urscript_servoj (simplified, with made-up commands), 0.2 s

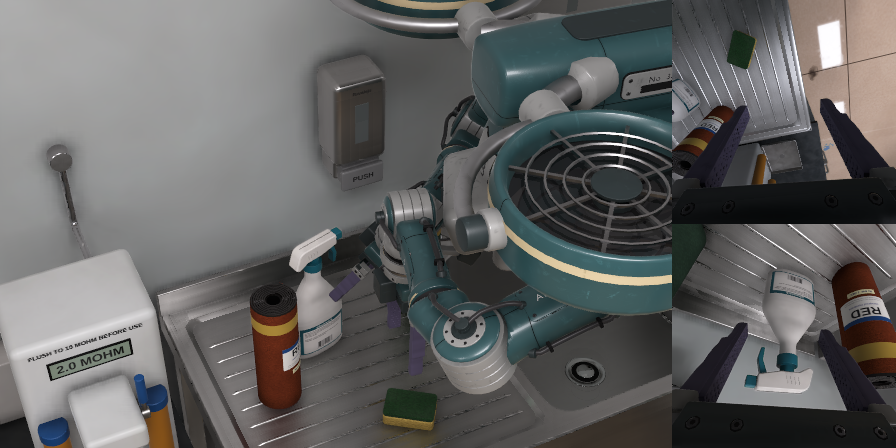R joints -8 34 -39 124 -12 -100 98, 238 -256 956, 31 -43 -85, 81 59 0, 80. L joints 67 9 -87 108 68 -96 96, 241 -10 1058, 0 0 -100, 0 100 0, 80. Torso joints 745. Camera 608 981 2171, -20 -73 -65, -96 28 -2
right: servoj([-0.1327, 0.5925, -0.6885, 2.1560, -0.2058, -1.7500, 1.7119])
right: rq_move(0)
left: servoj([1.1734, 0.1639, -1.5191, 1.8783, 1.1914, -1.6726, 1.6841])
left: rq_move(0)
set_torso([0.745])

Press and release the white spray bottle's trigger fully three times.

right: servoj([-0.1069, 0.4931, -0.7968, 2.0193, -0.4507, -1.7848, 1.7986])
left: servoj([1.1729, 0.1649, -1.5190, 1.8793, 1.1909, -1.6716, 1.6840])
